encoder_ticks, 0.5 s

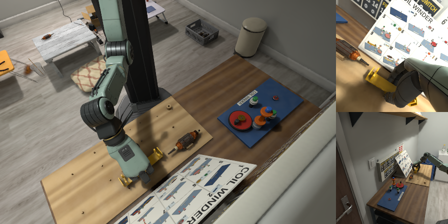R joints 12 22 87 21 -78 -34, 696 -42 36, 0 0 -100, 92 40 0, 27, tips 19 31 149, 32 76 151, 8 78 150, -13 48 75. Torso joints 697. Base. Camera 902 35 673, -54 9 -84, 23 97 -5
2184,2298,3041,2286,1158,1660,27,19,31,149,32,76,151,8,78,150,-13,48,75,697,0,0,2048

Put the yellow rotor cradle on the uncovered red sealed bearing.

2118,2267,3180,2245,1076,1754,12,21,52,144,30,64,147,7,69,147,-13,50,69,697,0,0,2048
